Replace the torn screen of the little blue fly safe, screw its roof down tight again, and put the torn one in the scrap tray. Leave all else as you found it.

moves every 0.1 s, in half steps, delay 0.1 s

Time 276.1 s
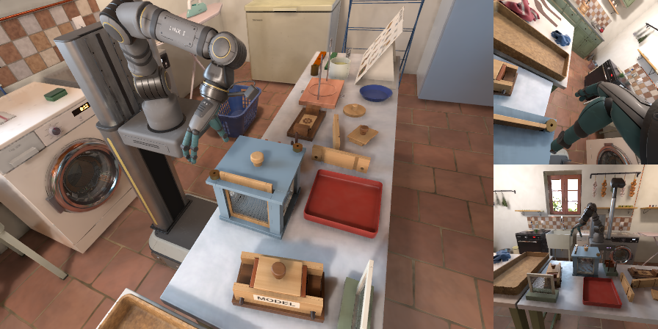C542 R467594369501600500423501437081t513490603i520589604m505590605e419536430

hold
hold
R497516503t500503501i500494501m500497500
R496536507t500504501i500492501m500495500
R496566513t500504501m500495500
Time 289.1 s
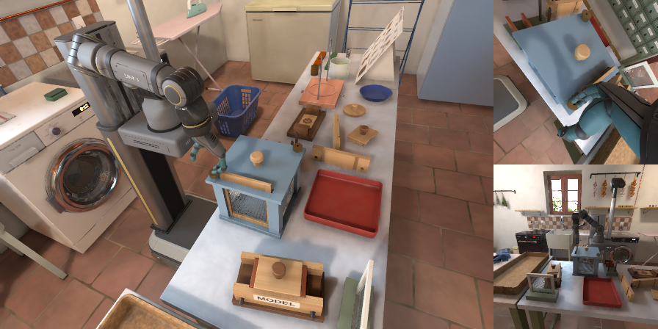C542 R461609373449585508584552486049t512508605i520569605m505571605e398551413

R505514476501330504500e510550465
R509514478500330506500e515546469
R514514480499332504500i500510499e513542473
R517514483499332504500i501511499m501504501
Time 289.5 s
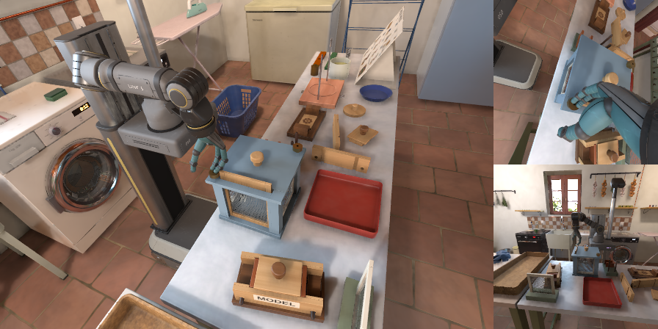C542 R462609369462586465564552557049t512508605i520569606m505571605e398558408

R519514488497332503500
R520512492499340501500
R516500493499380501500i501512500e503516492
R511488495m502505501e504508496
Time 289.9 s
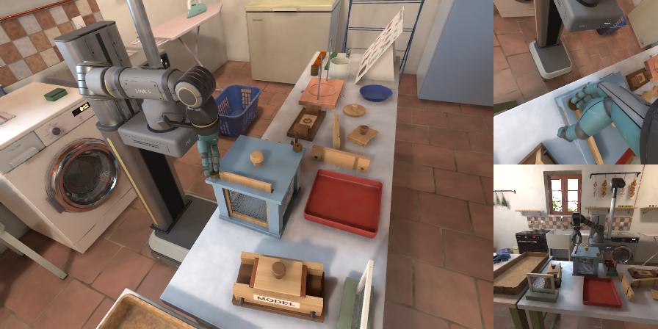C542 R466609367503585448497552585049t512508605i520569605m505570605e400562405

R506486494
R503488497i501510499m501503500
R500492500497496500500i501506499m500498499
Ri500499500m499496499
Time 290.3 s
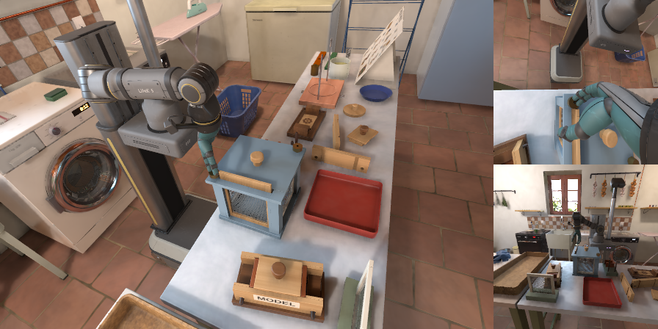C542 R468608366517585451471552580056t512508605i520579605m507575606e401563405

Ri499492500
Ri499490501
R499500499500526500500
R492502497500574500500i500496500
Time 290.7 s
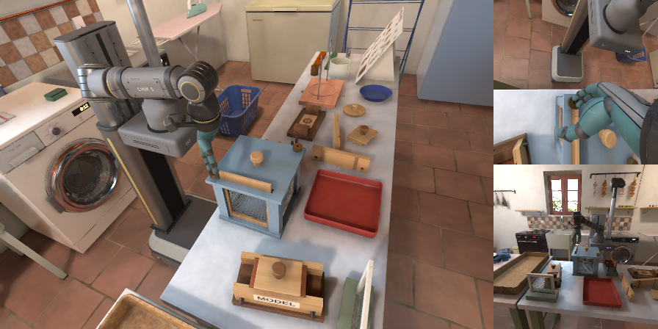C542 R467607367518585450471553580052t512508605i520574605m506571605e401563405

R484502498500620500500e497484508
R482502501500650500500e494480511
R480500505500660500500e490476515
R481500510500664500500e488470520
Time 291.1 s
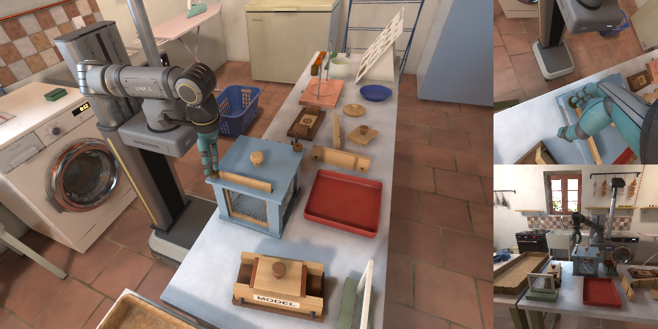C542 R465607366492585447511553584050t512508605i520570605m506571605e401561406

R483500514500666500500e487466524
R488500517500666500500e487462527
R491500520500666500500e488458531
R497500523500666500500e492454535
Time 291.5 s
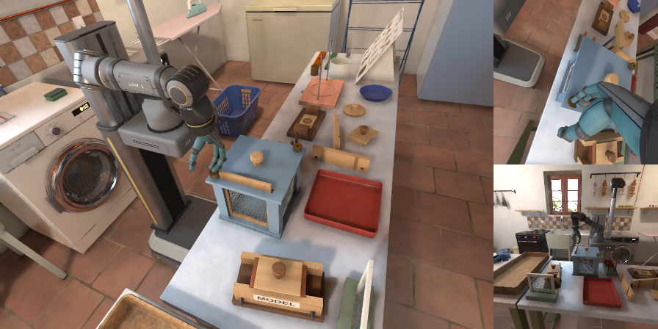C542 R461607369454585472572553544050t512508605i520570605m506571605e399556409

R502500523499666499500e497450540
R507500521499666499500e504448544
R511500517499666499500e511448545
R514500514500666500500e519450546
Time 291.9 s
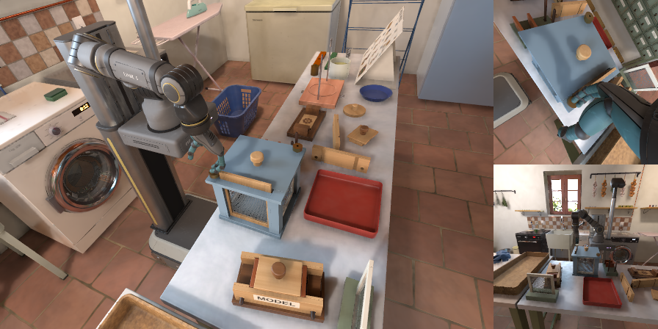C542 R460607374449584518580553472050t512508605i520570605m506571605e398549415

R517500512500666500500e525454546
R520500509500666500500e532458544
R521500505499668499500e535464542
R523498500499668499500e538470536
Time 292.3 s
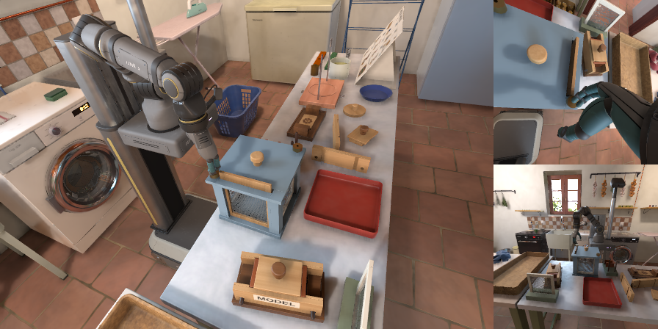C542 R463607377482584550528554420050t512508605i520570605m506571605e402541422

R523498495497666500500e538478527
R520498489499666501500e539484520
R519500485499666501500e538490513
R513500482500666500500e535494508
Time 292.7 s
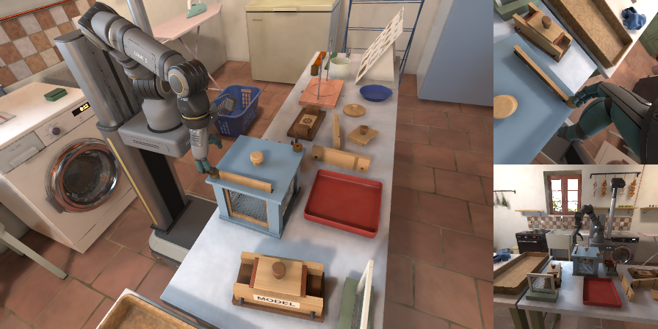C542 R468607377527585545455553428050t512508605i520570605m506571605e407537427

R510506485500640500500e528500500
R506520489500592500500
R500526497500520500500
R497522506500442500500
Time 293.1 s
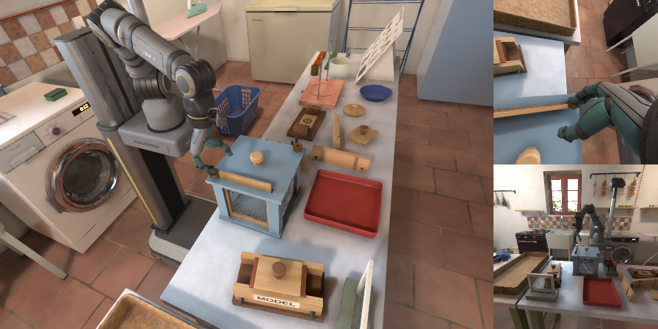C542 R471608373551585513417553480050t512508605i520570605m506571605e412537427

R494514514500384500500e476502495
R494512517500350500500i500504501e466506491
R488510517501336499500i500505501m500504501e461512485
R486510514503332500500i500507501m500505501e458516480
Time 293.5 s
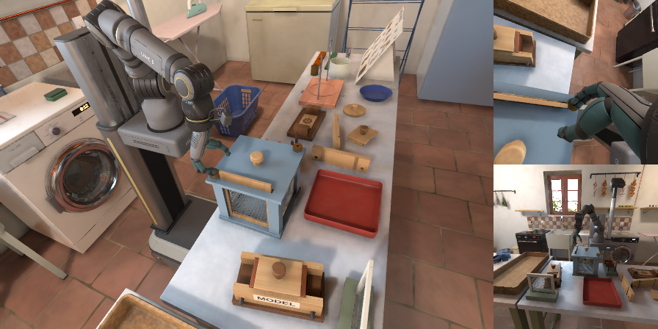C542 R469610375542585531432552449046t512508605i520566605m505567605e410537427

R483510511503330500500m500506501e457524472
R479510507504330501500i500508501e458530465
R477512502504330501500i501509501m500506501e458538460
R477512497504332501500m500506501e463544456
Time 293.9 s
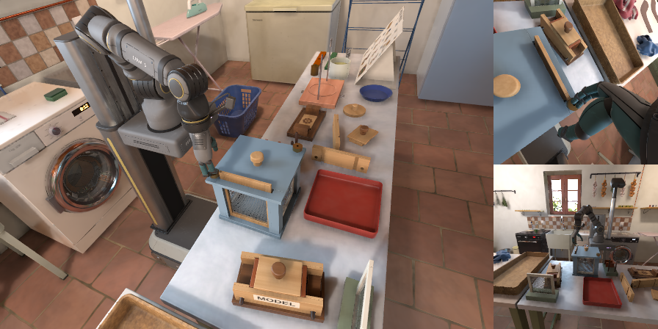C542 R466609377502586552496552415047t512508605i520567605m506568605e404539424

R478512491504332501500i500510500m500506501e465550453
R479514487504332501500e472554451
R483514483503330503500i500510499m499506500e480558450
R488514479503330503500i501510499e489560452
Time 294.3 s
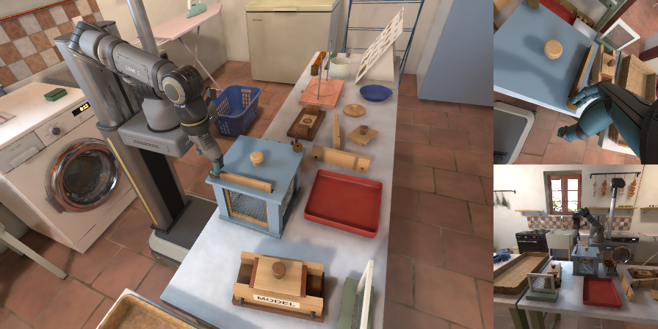C542 R462609375461585534564552443049t512508605i520568606m505570605e399546417

R492514477501332504500i501511500e498558455
R496514476501332504500i501511500e503556458
R502514476501332504500m500506501e509552463
R507514476501330504500i501511500e512548466
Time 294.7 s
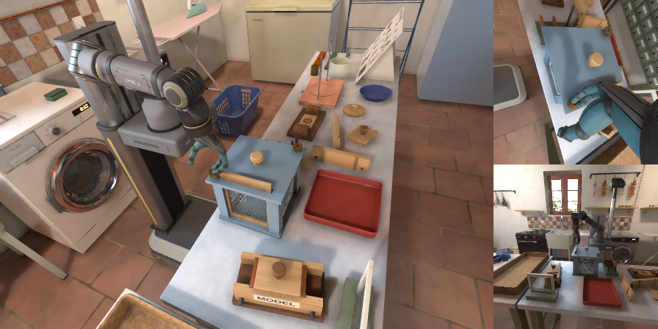C542 R461609371449585491584552514049t512508605i520569605m505571605e398554411

R513514479499330504500e515542472
R516514482499332504500i501512500e513538476
R519514488497332503500i502512500m501505501e512532480
R520514492497332503500e507528485
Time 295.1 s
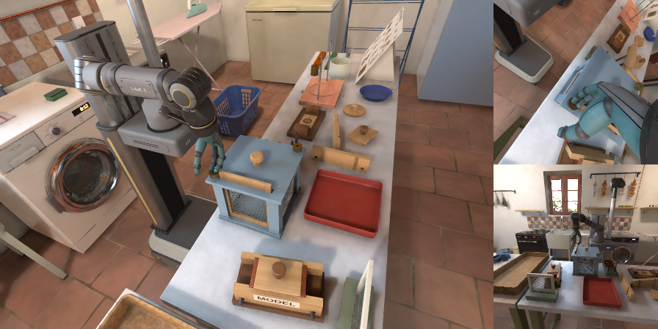C542 R463609368475585454542552574049t512508605i519569605m505571605e399560406

R518506493499358501500i502513500e506522489
R513492496499404501500
R503486494499478501500i502514499
R493488496499554501500
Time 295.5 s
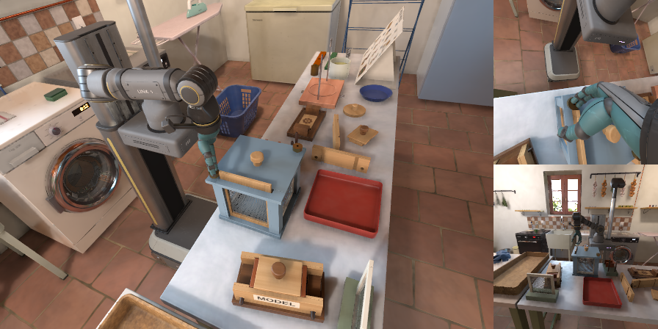C542 R467609367514585450477552582050t512508605i520570606m505572606e401564405

R484492498497614500500m501500500e497480508
R480496500497648500500i500504499m500496499e494478511
R482498504499660501500i500499500e490474515
R481500510500664500500i499492501e488470520
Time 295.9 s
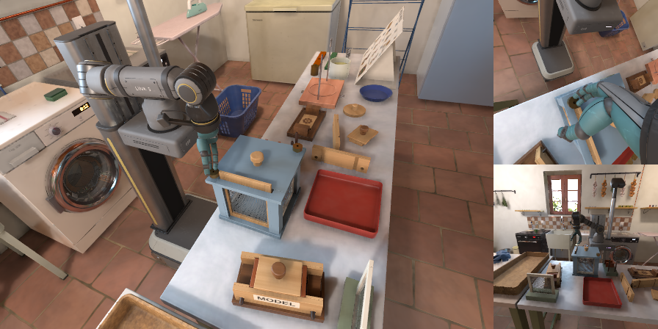C542 R465607366493585448511553584058t512508605i522582605m506574606e400561406

R486500514500666500500i499490501m499498500e488464522
R488500517500666500500i499491500e487462527
R493500518500668500500i499495500e488456531
R495500521500666500500e492454535
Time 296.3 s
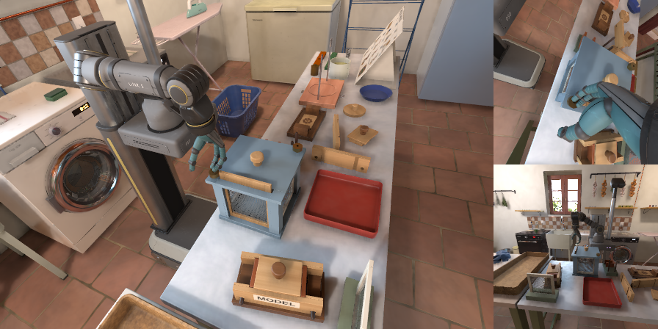C542 R461607369454585472572553544051t512508605i520573605m505571605e399556409

R501500521500666500500e497450540
R505500520499666499500e504450544
R510500519499666499500e511448545
R514500517499666499500e518450547
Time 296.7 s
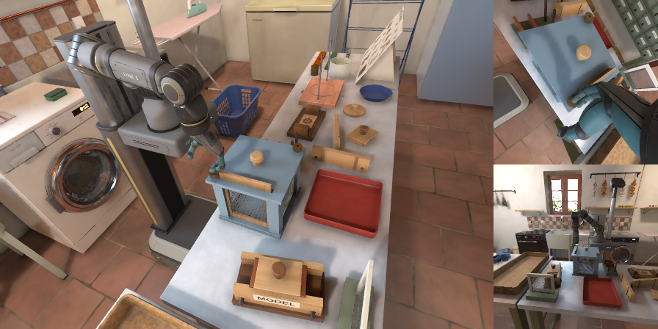C542 R460607374449584518580554472050t512508605i520571605m505570605e398549415

R518500513500666500500e525452546
R521500507500666500500e532458544
R523500503500666500500e536464540
R523500498497666500500e538470536
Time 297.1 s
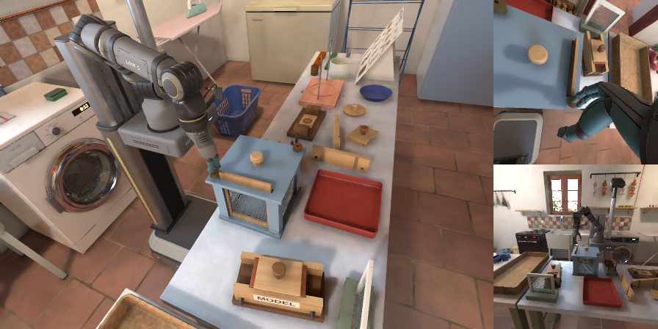C542 R464607377482584550528554420050t512508605i520571605m505570605e402541422

R520498495497666500500e538476527
R519498490499668501500e538484522
R517498486500668500500e537490515
R514500483500666500500e535496508
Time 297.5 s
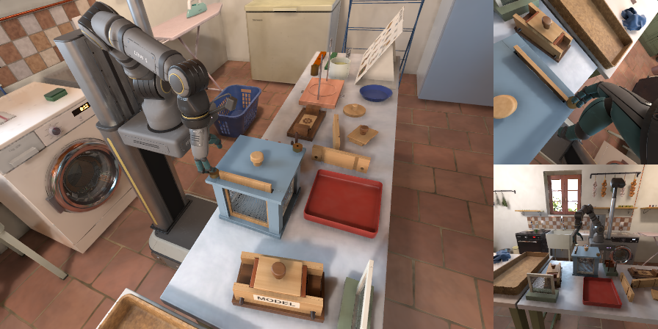C542 R468607377527585545455553428050t512508605i520571605m505570605e407537427

R512500483497640500500e528500503
R506500489499592501500e517500500
hold
R500500497500516500500
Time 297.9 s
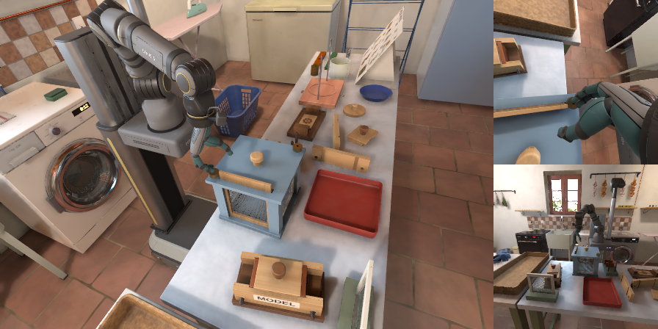C542 R471607373551585512417553480050t512508605i520571605m505570605e412537428

hold
hold
R501514499
R500524500500492500500
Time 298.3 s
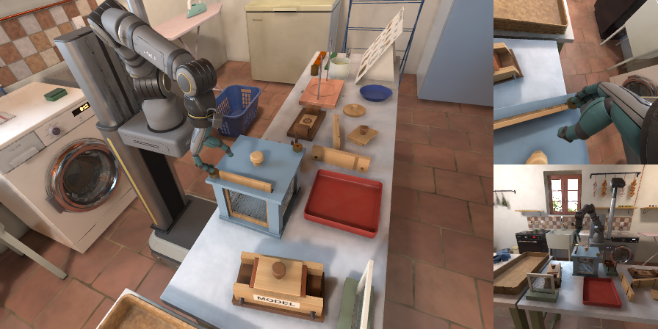C542 R471607373552585509416553486050t512508605i520571605m505570605e413536428

R497526506500450500500
R496516513500402500500
R494512517501362501500e470506492
R491510517503342500500i501505501m500504501e463510488
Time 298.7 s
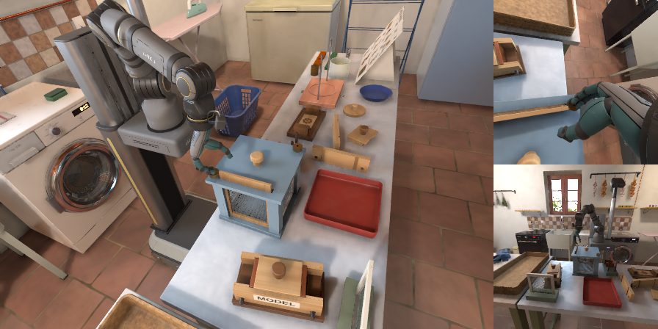C542 R470609374549585518420552470047t512508605i520567605m505568605e412537427

R487510515503334500500i501506501e458516480
R483510514503332500500i501507501m500505501e458520477
R480512508503332500500i500508501m500505501e457526470
R479512504504332501500i500508500m500506501e458534463
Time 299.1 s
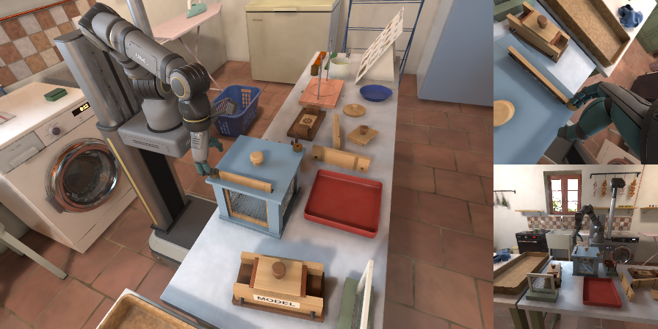C542 R467609376519586548469552420047t512508605i520567605m505568605e406538425

R477512500504332501500i500509500e461540457
R477512494504332501500e465548453
R479512490504332501500i500510500m500506500e470552451
R482512484504332504500e477556450
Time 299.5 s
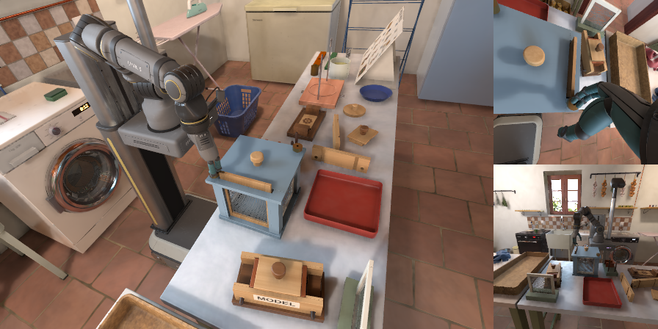C542 R463609376474586544543552426048t512508605i520568605m505569605e401543420

R485512481504332504500i500510500e485558450
R490514479504334504500i500510500m501505501e494558453
R496514476503334503500i500510500e501556458
R499514476501332504500e508554462
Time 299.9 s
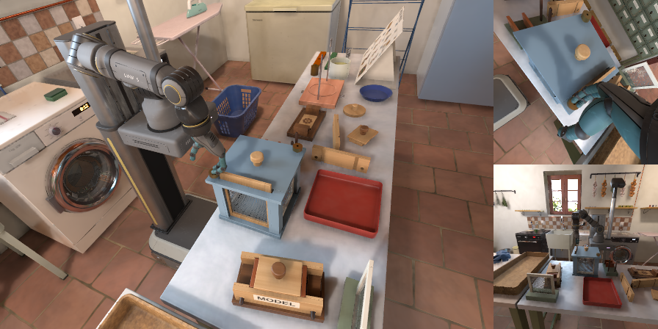C542 R461609373448585507584552487049t512508605i520569605m505571605e398551413

R505514476500332503500i500511500e512548466
R510514479499332504500e513546471
R513514482499332504500e516538473
R517514486499332504500i500511500e514536478
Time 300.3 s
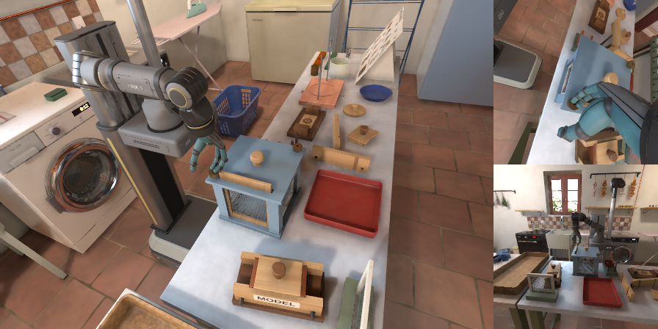C542 R462609369462586465564552557050t512508605i520569605m505571605e398558408

R520514489499332504500e510532482
R521512493499340504500i501512500e507528485
R517500495499382501500
R510488496499438501500i501513500
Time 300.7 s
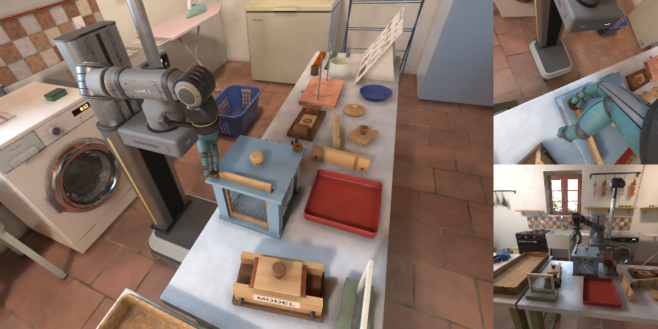C542 R466609367503585448496552585049t512508605i519569605m505570605e400563405

R499488496499520501500
R489490497499588501500i501511499
R483496500497636500500i501506499m500497500e496478513
R480498503497656500500i501502499e491476514
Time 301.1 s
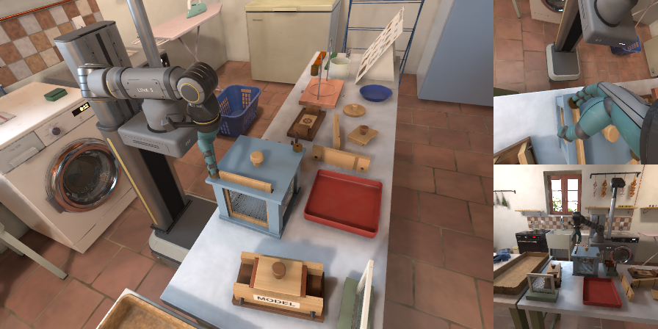C542 R467607366508585448486552584056t512508605i520579606m506575606e401562405

R482500507499664501500i500498499m499496499e488474517
R483500511500666500500i500496500e487468521
R487500515500666500500i499493500e488462525
R490498518499666499500i499493501e487458529
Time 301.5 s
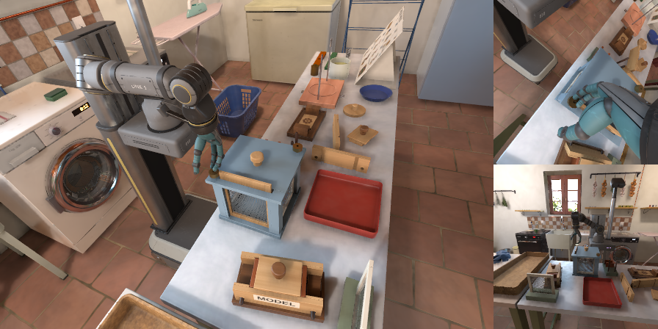C542 R462607367466585459553553566054t512508605i521578605m505571605e400558407

R494498520500666500500i499494500e490454535
R498500521500666500500e492452538
R504500521500666500500e501450541
R508500520499666499500e506450544
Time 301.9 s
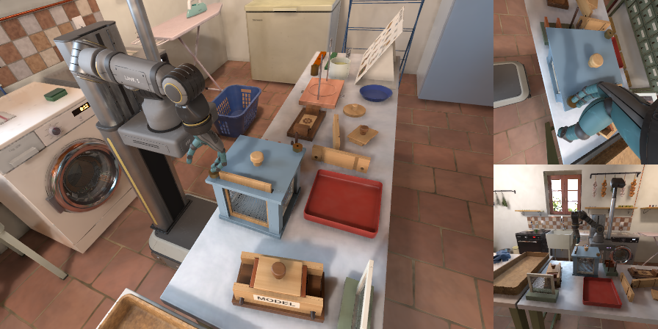C542 R460607372446584500584554499051t512508605i520571605m505571605e398552412

R512500519499666499500e513450545
R515500513499666499500e520452547
R518500510499666499500e528454546
R521500505500666500500e533460543
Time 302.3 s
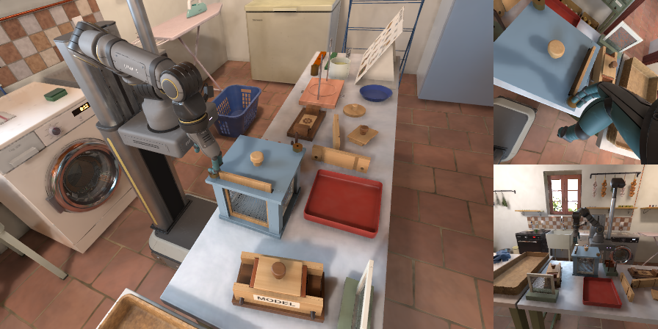C542 R462607376466585541553553434050t512508605i520570605m505571605e400544419

R523500500500668500500e536466537
R523500498500668500500e539474532
R521500493499666501500e539480526
R520498489499666501500e538486519
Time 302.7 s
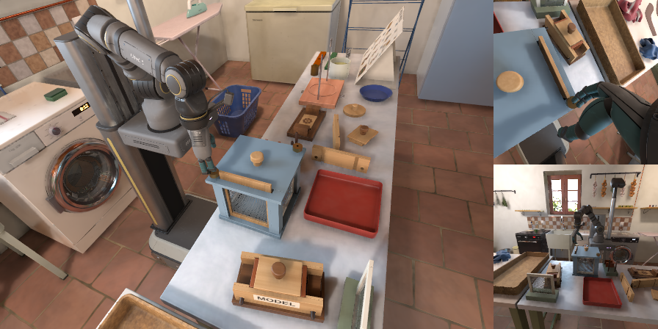C542 R467607377511584552481554418050t512508605i520570605m505571605e405538425

R516498485499666501500e537492512
R513502482497658500500e532498505
R507514485497616500500
R503524492500560500500
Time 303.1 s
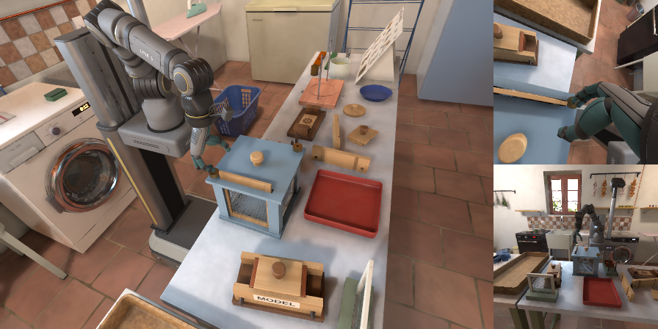C542 R471607374547585524424553462050t512508605i520570605m505571605e411536428

R499524501500478500500
R496516510500412500500
R494512517500364500500e470504492
R491510517503342500500i501504501e462508487
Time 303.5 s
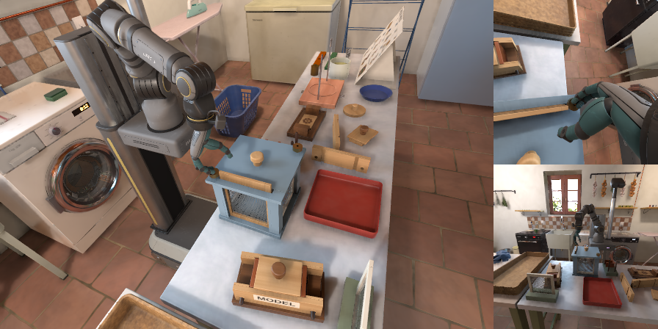C542 R470609374549585518420553471047t512508605i519567605m505568604e412537427

R487510515503334500500i501506501m500504501e458514480
R483510514503330500500m500505501e458520477
R481510510503330500500i501507501e457526470
R477510505503330500500i500508501m500506502e457534464
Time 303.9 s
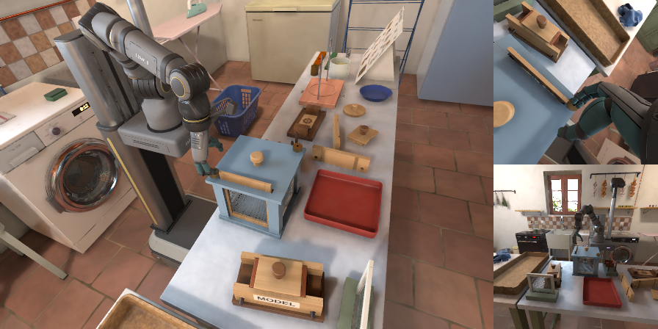C542 R468609376519585548468552421047t512508605i520567605m505568605e406538425

R477512500504330501500i500509501e458542457
R477512494504332501500e464548454
R480512488504332501500i500509501m500506501e471554450
R482514484503332503500i500509500e477556450
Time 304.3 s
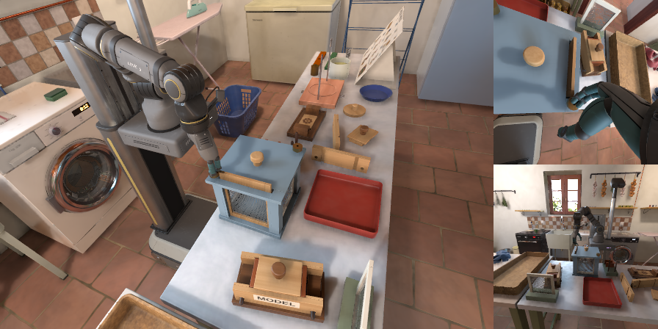C542 R463609376474586545542552426048t512508605i520568605m505570606e400543420

R485514481504332504500i500510500e485558450
R488514479501332504500m501506500e494558453
R493514476503330506500i501511499e502558456
R499514476501330504500e506554460
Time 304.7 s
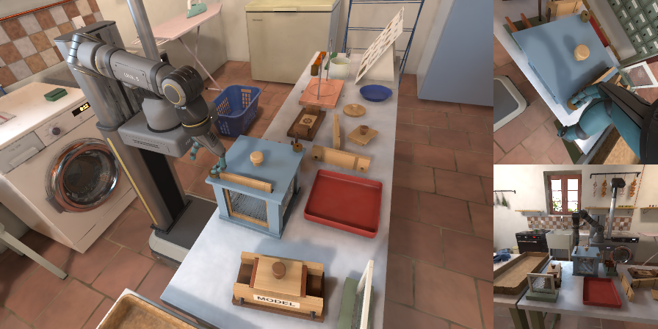C542 R461609373449585508584552486049t512508605i520568606m505570606e398551413

R505514476501330504500e510550465
R510514479501332504500i500511500e513544471
R513514482499332504500e515540475
R516514485499332504500e513536479
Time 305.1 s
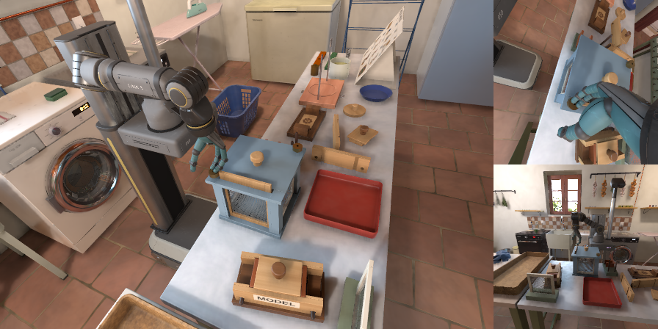C542 R462609369462585465564552557049t512508605i520569605m505571605e399558408

R520514489497330503500i501512500e507532482
R520512492499340501500e507526485
R517500495499380501500e506514492
R511488495i501513499e506504497
